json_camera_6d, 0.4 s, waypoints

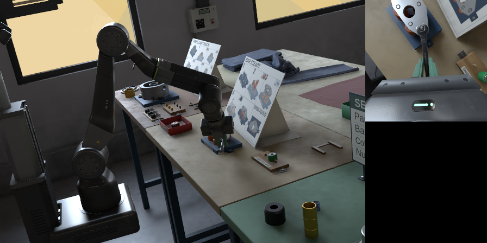R 145 82 1628, 25 68 69, 96 -10 -25, 13. Base. Camera 697, -17 -93 -33
{"arm": {"position": [0.145, 0.082, 1.628], "rotation": [0.102, -0.724, 0.683, 0.964, -0.098, -0.248], "gripper": 0.013}, "base": [0.000, 0.000, 0.000]}

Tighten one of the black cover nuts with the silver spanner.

{"arm": {"position": [0.106, 0.082, 1.646], "rotation": [0.474, -0.731, 0.490, 0.773, 0.081, -0.629], "gripper": 0.000}, "base": [0.000, 0.000, 0.000]}
